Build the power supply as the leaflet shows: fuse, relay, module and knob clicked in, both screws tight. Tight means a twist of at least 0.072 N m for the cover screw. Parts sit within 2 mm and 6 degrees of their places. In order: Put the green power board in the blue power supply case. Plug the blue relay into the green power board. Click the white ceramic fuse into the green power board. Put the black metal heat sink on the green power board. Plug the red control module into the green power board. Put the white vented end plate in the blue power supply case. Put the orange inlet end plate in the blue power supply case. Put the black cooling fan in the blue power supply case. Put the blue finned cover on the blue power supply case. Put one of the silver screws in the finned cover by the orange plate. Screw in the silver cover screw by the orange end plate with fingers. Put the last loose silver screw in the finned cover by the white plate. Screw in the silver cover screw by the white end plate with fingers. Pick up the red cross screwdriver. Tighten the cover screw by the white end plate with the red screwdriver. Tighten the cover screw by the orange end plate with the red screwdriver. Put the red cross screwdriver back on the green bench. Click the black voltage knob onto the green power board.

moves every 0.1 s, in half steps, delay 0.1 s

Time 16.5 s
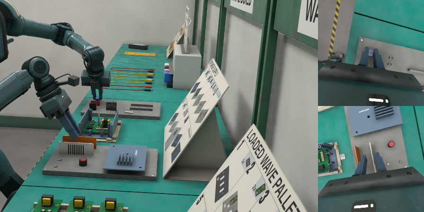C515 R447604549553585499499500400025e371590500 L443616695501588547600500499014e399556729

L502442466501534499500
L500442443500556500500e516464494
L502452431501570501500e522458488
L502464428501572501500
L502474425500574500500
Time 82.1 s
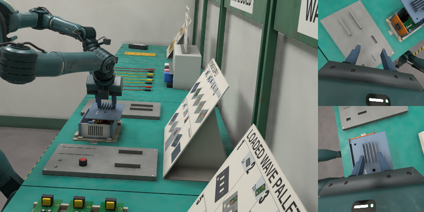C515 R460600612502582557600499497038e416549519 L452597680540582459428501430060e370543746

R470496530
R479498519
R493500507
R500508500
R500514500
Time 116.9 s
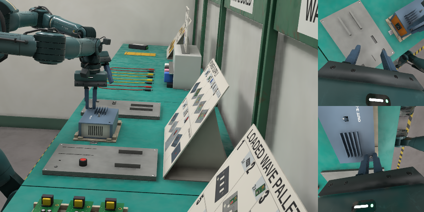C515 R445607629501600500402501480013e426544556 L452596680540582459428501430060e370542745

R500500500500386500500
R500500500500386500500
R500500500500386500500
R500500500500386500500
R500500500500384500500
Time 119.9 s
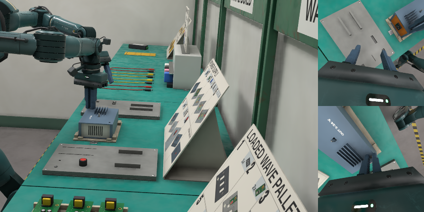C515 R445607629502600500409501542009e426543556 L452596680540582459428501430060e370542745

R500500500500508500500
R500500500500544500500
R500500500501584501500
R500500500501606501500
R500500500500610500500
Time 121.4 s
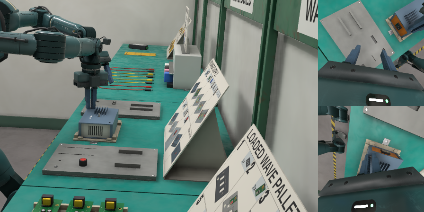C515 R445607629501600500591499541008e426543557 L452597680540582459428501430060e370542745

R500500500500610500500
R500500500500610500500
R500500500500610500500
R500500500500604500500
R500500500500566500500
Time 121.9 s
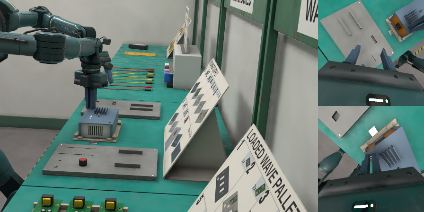C515 R445607629501600500585499447008e426544557 L452596680540582459428501430060e370542745

R500500500500526500500
hold
hold
R500500500500500500515
R500500500500500500505
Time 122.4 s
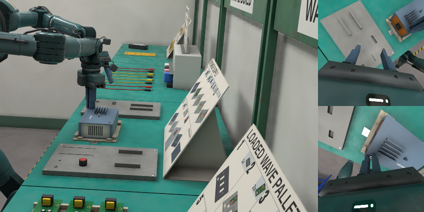C515 R445607629501600500566499425008e426544556 L452596680540582459428501430060e370542745

hold
hold
hold
hold
R499478496500498500500
R498456483500494500500
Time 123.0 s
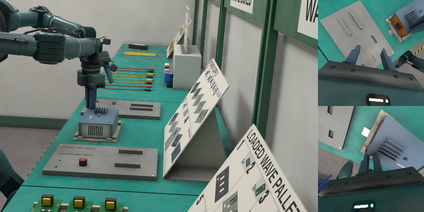C515 R445607629501600500566499425013e426544556 L452597680540582459428501430060e370542745

R496444447500480500500
R493446409500464500515
R492458383500454500500e479466384
R489474372500450500500e468476378
R487486369499448501500
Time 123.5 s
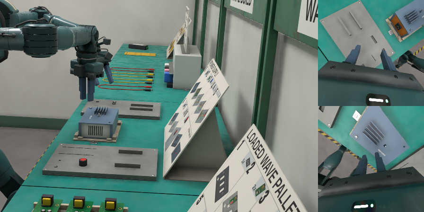C515 R444594606502600501586499449028e422536533 L452597680540582459428501431060e370543745

R488492368499446501500
R488500368499446501500
R488506368499446501500
R487512366499448501500
R488514368499448501500
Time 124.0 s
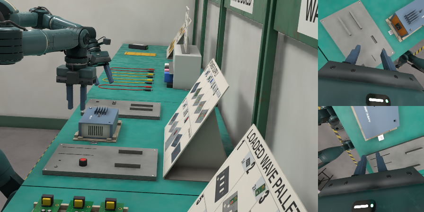C515 R441594575502600500599499490028e410536509 L452596680540582459428501431060e370542746

R487520369499448501500e413504422
R487524372500448500500
R488530373499448499500
R488540376497450500500
R491550392499456501500
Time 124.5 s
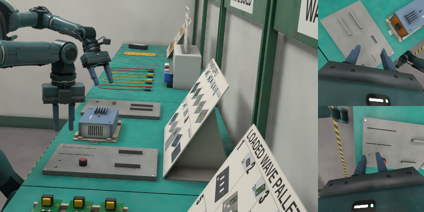C515 R438601538502600500592498539028e383540486 L452596680540582459428501431060e370542745

R492556410499464501500
R494550443499476499500
R497536473499488499500
R500520492
hold
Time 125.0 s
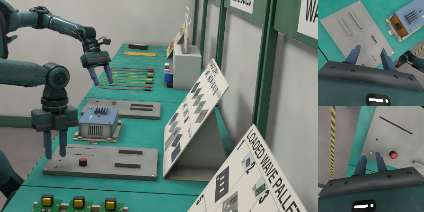C515 R437612525502600500583499556028e376543483 L452596680540582459428501430060e370542745

hold
hold
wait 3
R500510500500500500490
R500518500
R500524500
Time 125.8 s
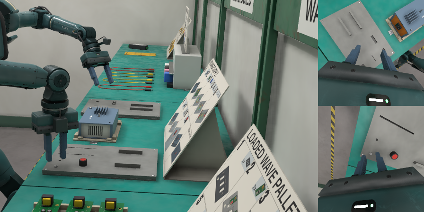C515 R437614525502600499583499556018e376543483 L452596680540582459428501430060e370542745

R500524500
R500520500
R500512500
hold
hold
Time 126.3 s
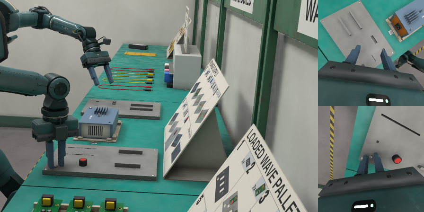C515 R437618525502600500583499556018e377544484 L452596680540582459428501430060e370542745

R500500500500500500482
hold
hold
hold
hold
hold
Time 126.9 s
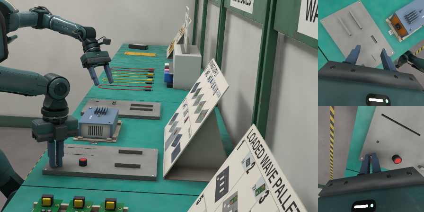C515 R437618525502600500583499556008e377544484 L452596680540582459428501430060e370542745

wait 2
R501478501
R504454507
R517430536501496499500
R529420568500490500500e551474521 Le500502500
R541426593500486500500
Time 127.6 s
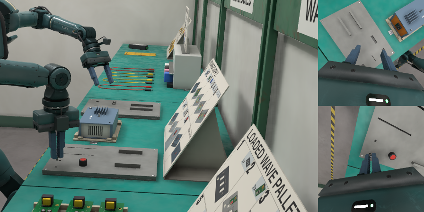C515 R439610527502600500583498556007e378543484 L452596680540582459428501431060e370542745

R547440606499484501500
R550456612501484501500
R552464614500484500500
R552474617500484500500
R552482620500482500500e585488591
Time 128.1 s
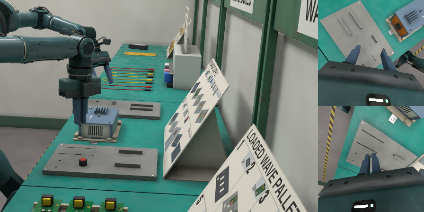C515 R450595554501600500574499567007e400538498 L452597680540582460428501430060e370542745

R552496620501482499500e576492596
R552508617501484499500e566500600
R547528606501486499500e553514595
R538544587501488499500e540520583
R523546552501492499500e523522552
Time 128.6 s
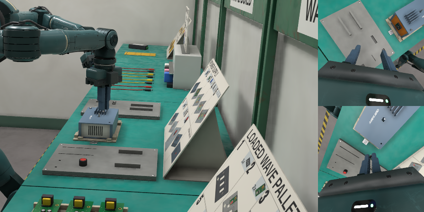C515 R464596587501600500563500578007e421538528 L452597680540582459428501430060e370542745

R510536523
R504522504
hold
hold
hold
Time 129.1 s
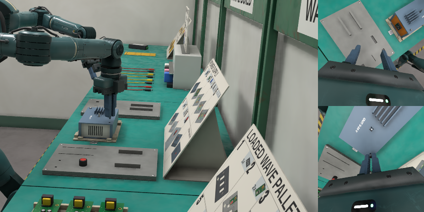C515 R466602593502600500561499579007e422541531 L452596680540582459428501430060e370542745

hold
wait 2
R499508499
R499514499
R499516499
R500512500
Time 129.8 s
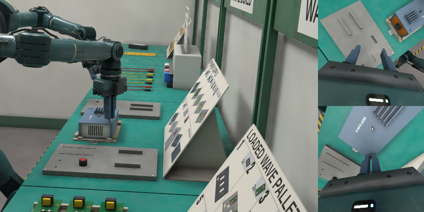C515 R466604592501600500561499579007e422542531 L452597680540582459428501430060e370542745

R501508501
R501506501
R500504500
R500504500
R500504500
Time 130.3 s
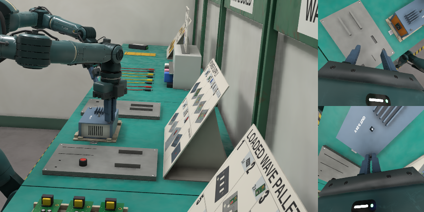C515 R466606592501600500561499580007e422543531 L452596680540582459428501430060e370542745

hold
hold
R500502500500548500500
R500502500500596500500
R500502500500618500500
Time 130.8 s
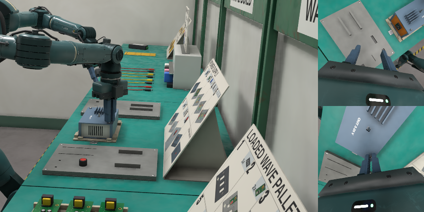C515 R466606592501600500577499564007e422543531 L452596680540582459428501430060e370542745

R500502500500620500500
R501502501500620500500
R501502501500620500500
R501502501500622500500
R501502501500622500500
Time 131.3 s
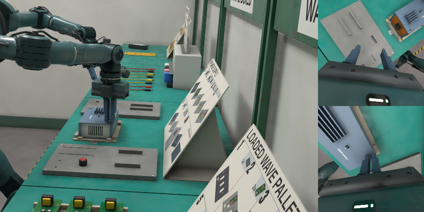C515 R466606592501600500593499463007e422543532 L452596680540582459428501431060e370542745

R501502501501620499500
R501502501501620499500
R501502501500620500500e499494499
R501502501500622500500
R501502501500622500500
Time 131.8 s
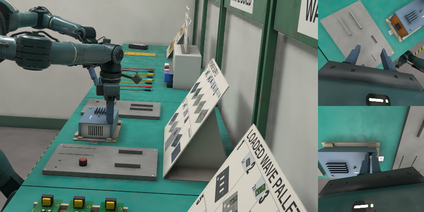C515 R466606592501600500510499401007e422543532 L452597680540582459428501431060e370542745

R501502501501620499500
R501502501501620499500
R501502501500620500500
R501502501500622500500
R501502501500622500500
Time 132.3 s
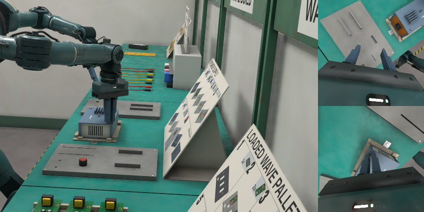C515 R466606592501600499417501445007e422543532 L452596680540582459428501431060e370542745

R501502501501622499500
R501502501501612499500
R501502501500572500500
R501502501500528500500
hold
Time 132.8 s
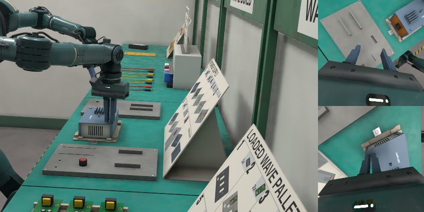C515 R466606592501600499404501528007e422544532 L452596680540582459428501430060e370542745

hold
R501502501501500499515
R501502501501500499505
hold
hold
R501498499500492500500
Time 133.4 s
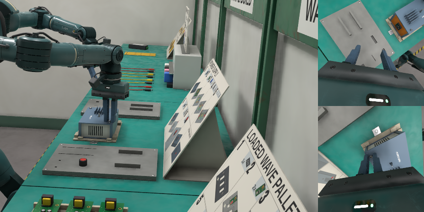C515 R466607592502600500404502528012e422544531 L452597680540582459428501430060e370542746

R501498499500454500500
R500500500500412500500
R499500501500390500500
R500500500499386501500
R500500500499386501500
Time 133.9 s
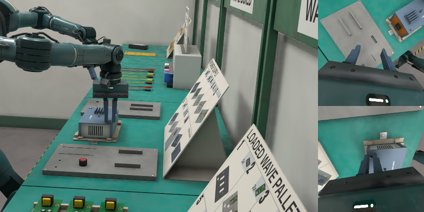C515 R466607592502600500403502477012e422544531 L452596680540582459428501430060e370542745

R500500500500386500500
R500500500500386500500e501490501
R500500500500386500500
R501500501500386500500
R499500501500386500500
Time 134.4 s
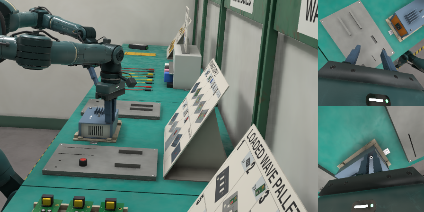C515 R466606592501600500479500402012e422543532 L452597680540582459428501430060e370542745

R500500500500386500500
R500500500500386500500
R500500500500386500500
R499500499500384500500
R499500499500384500500
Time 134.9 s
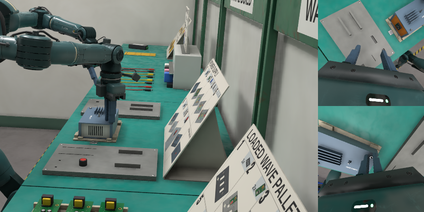C515 R466606593501600500566499424012e422543532 L452596680540582459428501430060e370542745

R500502500500386500500
R500500500500386500500
R500500500500386500500
R501500499500386500500
R501500499500386500500
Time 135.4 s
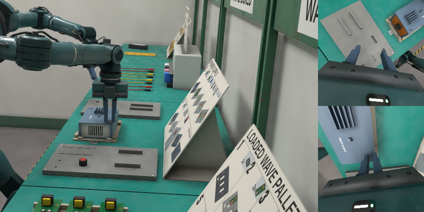C515 R466606592502600500598498518012e422544531 L452596680540582459428501430060e370542745

R500500500500386500500
R500500500499386501500
R500500500499386501500
R500500500500386500500e501490501
R500500500500386500500
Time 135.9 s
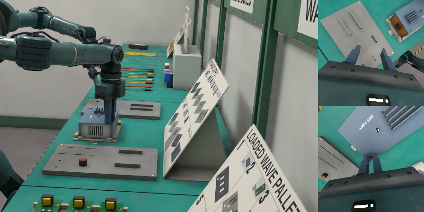C515 R466607592501600500536500593012e422544532 L452596680540582459428501430060e370542745

R500500500500386500500
R500500500500386500500
R500500500500392500500
R500500500500430500500
R500500500500474500487
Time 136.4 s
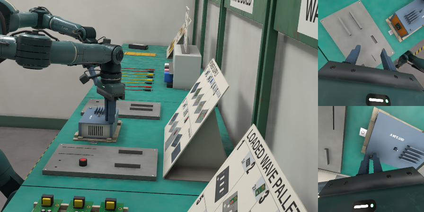C515 R466606592502600500440501580012e422543531 L452596680540582459428501431060e370543745

R500500500500496500500
hold
hold
R500500500500508500500
R500500500500546500500
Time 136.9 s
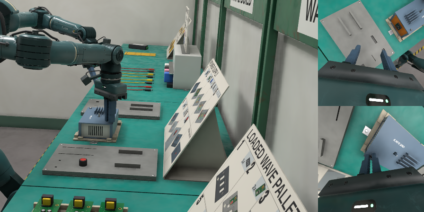C515 R466607592501600500431501572008e422543531 L452596680540582459428501430060e370543746

R500500500500588500500
R500500500500610500500
R500500500500614500500
R500500500500614500500
R500500500500614500500
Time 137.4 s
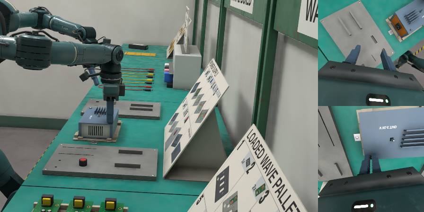C515 R466607592502600500506500600008e422543531 L452596680540582459428501430060e370543745

R500500500500614500500
R500500500500614500500
R500500500500614500500
R500500503500614500500e499492499
R500500503501616499500
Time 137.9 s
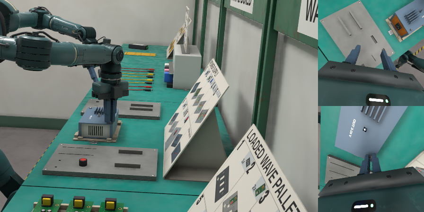C515 R466607592501600500583499555008e422544532 L452596680540582459428501430060e370543745

R500500503501616499500 L500500500
R501500501500614500500
R501500501500614500500
R501500501501614499500
R501500501501614499500
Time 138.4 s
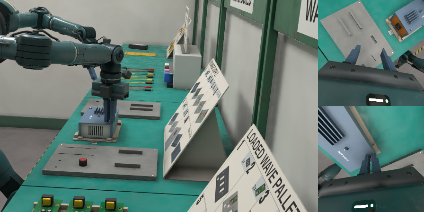C515 R466607592501600499585499448008e422543532 L452596680540582459428501430060e370543746

R501500501501614499500
R501500501500614500500
R501500501500614500500
R501500501500616500500
R503500500500614497500
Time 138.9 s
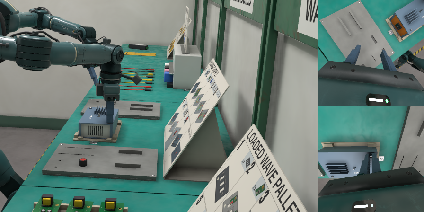C515 R466607592501600500500500400008e422544532 L452597680540582459428501430060e370543746

R503500500500614497500
R503500500500614500500
R503500500500616500500
R503500500500616500500
R503500500501614499500
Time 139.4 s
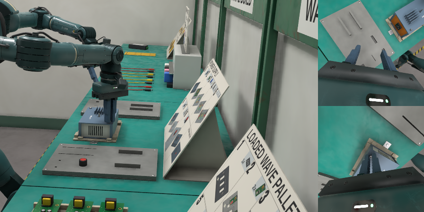C515 R466607592501600500420500440008e422544532 L452596680540582459428501430060e370543746

R503500500501614499500e501496501
R501500499499608499500
R501500499500568500500
R501500499500526500500
hold
